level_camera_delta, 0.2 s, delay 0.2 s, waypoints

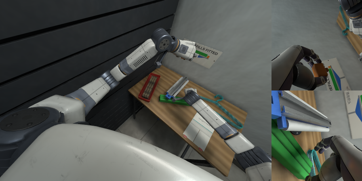R 421 617 374, 50 86 0, 12 -7 99, 68, tips 15 5 124, 24 88 126, 6 88 125, -10 40 66, -22 39 60. L 282 302 462, 48 56 68, -83 4 55, 33, tips 20 -25 126, 26 -73 126, 3 -72 124, -10 -40 66, -22 -39 60. Base. Camera 707, 0 81 59, 100 0 0

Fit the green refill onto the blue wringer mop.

R511513498500506500501t500500500i500500500m500500500r500500500l500500500 L500500500500500501486t504452478i496523494m501521492r500500500l500500500 B500500500
